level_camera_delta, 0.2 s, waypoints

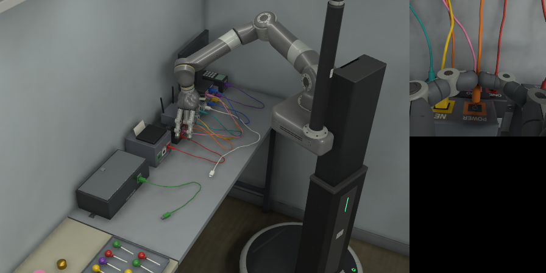R -38 1422 2016, 13 99 -6, -41 0 -91, 0, tips 0 -12 158, 30 106 171, 0 9 160, -30 107 170. Base. Camera 1523, 1 60 80, 100 -1 0

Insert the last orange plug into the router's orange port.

R497500502500500499500t500502499i500500500m500496498r500500500
